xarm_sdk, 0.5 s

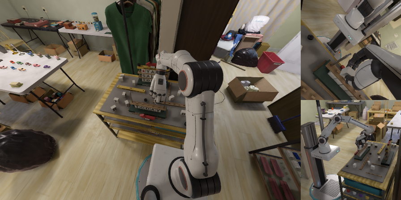R 491 225 190, -5 17 -98, -98 -20 1, 21, tips 21 45 176, 33 88 177, 9 88 177, -15 61 79, -31 59 72. Base. Head 13 52. Camera 15 174 799, 59 13 -79, 22 -98 0
arm.set_servo_cartesian([490.8, 224.5, 189.6, 179.3, 9.9, -78.8])
arm.set_gripper_position(133)
arm.move_thumb(21.2, 45.4, 175.7)
arm.move_index(33.2, 87.5, 177.3)
arm.move_middle(9.1, 88.4, 176.8)
arm.move_ring(-14.6, 60.9, 78.9)
arm.move_little(-31.5, 59.2, 71.8)
base.move(0.0, 0.0, 0.0)
head.move(12.8, 52.4)

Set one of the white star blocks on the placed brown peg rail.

arm.set_servo_cartesian([481.0, 206.6, 169.7, 179.1, 10.6, -90.2])
arm.set_gripper_position(42)
arm.move_thumb(22.5, 68.5, 168.5)
arm.move_index(31.5, 75.4, 173.5)
arm.move_middle(8.5, 77.5, 172.0)
arm.move_ring(-14.2, 60.7, 79.0)
arm.move_little(-30.8, 59.1, 71.7)
base.move(0.0, 0.2, 0.0)
head.move(12.7, 52.4)
